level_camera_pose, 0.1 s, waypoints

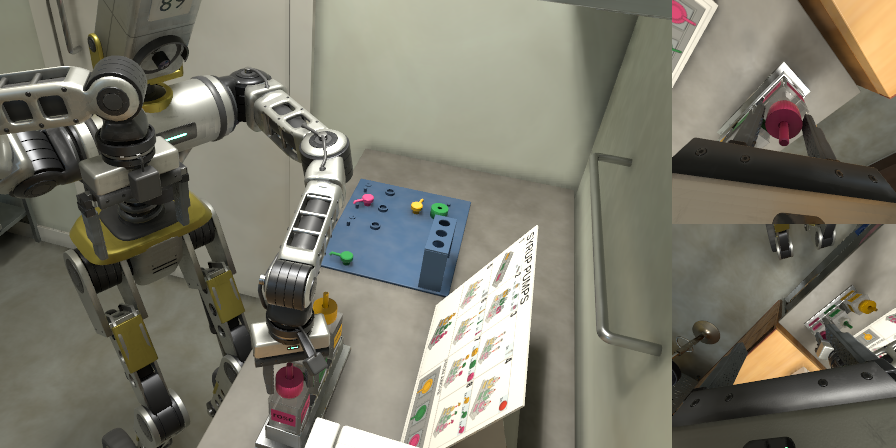R -237 516 649, 0 100 0, 75 0 67, 110. L -35 779 614, 0 100 0, -97 0 -25, 52. Base. Camera 920, 3 60 80, 100 -5 0
R441629412500600500575500567110 L491695403500600500403500475052 B500500500

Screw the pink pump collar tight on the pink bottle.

L491695404500600500426500432052
